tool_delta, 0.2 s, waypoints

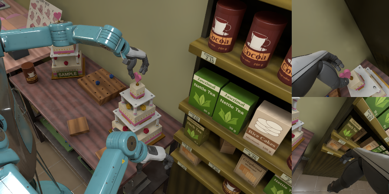R 48 763 462, 0 100 0, 96 0 29, 80, tips 15 -1 125, 21 94 126, 4 94 125. L -13 617 798, 3 100 1, -73 3 -68, 34, tips 15 -22 124, 24 -71 125, 6 -71 125. Base. Camera 1007, 2 68 73, 100 -3 0

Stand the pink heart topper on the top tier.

R500500500t500500500i500500500m500500500 L479496464500500500499t500500500i500500500m500500500 B500500500
